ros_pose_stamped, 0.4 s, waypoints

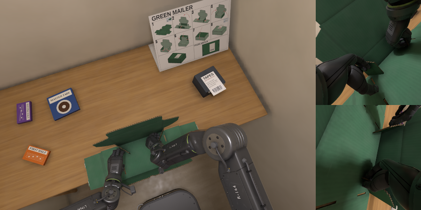R 505 -81 815, 21 -53 -82, 65 70 -28, 0, tips 12 31 105, 17 42 103, 3 42 104, -11 40 101, -23 42 92. L 482 98 852, 29 -16 -94, -91 27 -32, 49, tips 13 -8 104, 18 -68 105, 3 -71 105, -11 -71 102, -23 -70 93. Base. Camera 354 -27 1788, 32 -11 -94, -35 -94 0
right_pose: {position: {x: 0.5051, y: -0.0806, z: 0.8147}, orientation: {x: 0.313, y: 0.902, z: -0.225, w: 0.194}}
right_gripper: {position: 0.0000}
right_thumb: {thumb_x: 0.0124, thumb_y: 0.0307, thumb_z: 0.1048}
right_index: {index_x: 0.0166, index_y: 0.0416, index_z: 0.1026}
right_middle: {middle_x: 0.0034, middle_y: 0.0425, middle_z: 0.1043}
right_ring: {ring_x: -0.0106, ring_y: 0.0397, ring_z: 0.1011}
right_little: {little_x: -0.0233, little_y: 0.0423, little_z: 0.0915}
left_pose: {position: {x: 0.4817, y: 0.0985, z: 0.8522}, orientation: {x: -0.586, y: 0.793, z: -0.152, w: 0.069}}
left_gripper: {position: 0.0488}
left_thumb: {thumb_x: 0.0125, thumb_y: -0.0081, thumb_z: 0.1044}
left_index: {index_x: 0.0179, index_y: -0.0683, index_z: 0.1053}
left_middle: {middle_x: 0.0034, middle_y: -0.0707, middle_z: 0.1052}
left_ring: {ring_x: -0.0106, ring_y: -0.0712, ring_z: 0.1023}
left_little: {little_x: -0.0226, little_y: -0.0703, little_z: 0.0930}
base: {forward: 0.0000, left: 0.0000, turn_left: 0.000}

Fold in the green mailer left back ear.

right_pose: {position: {x: 0.5052, y: -0.0829, z: 0.8079}, orientation: {x: 0.311, y: 0.903, z: -0.227, w: 0.192}}
right_thumb: {thumb_x: 0.0141, thumb_y: 0.0465, thumb_z: 0.0993}
right_index: {index_x: 0.0174, index_y: 0.0402, index_z: 0.1029}
right_middle: {middle_x: 0.0039, middle_y: 0.0419, middle_z: 0.1034}
right_ring: {ring_x: -0.0100, ring_y: 0.0388, ring_z: 0.1009}
right_little: {little_x: -0.0234, little_y: 0.0423, little_z: 0.0915}
left_pose: {position: {x: 0.5009, y: 0.0699, z: 0.8502}, orientation: {x: -0.606, y: 0.772, z: -0.149, w: 0.116}}
left_gripper: {position: 0.0500}
left_thumb: {thumb_x: 0.0126, thumb_y: -0.0086, thumb_z: 0.1044}
left_index: {index_x: 0.0177, index_y: -0.0696, index_z: 0.1053}
left_middle: {middle_x: 0.0034, middle_y: -0.0709, middle_z: 0.1053}
left_ring: {ring_x: -0.0106, ring_y: -0.0714, ring_z: 0.1023}
left_little: {little_x: -0.0235, little_y: -0.0732, little_z: 0.0920}
base: {forward: -0.0007, left: -0.0006, turn_left: 0.000}
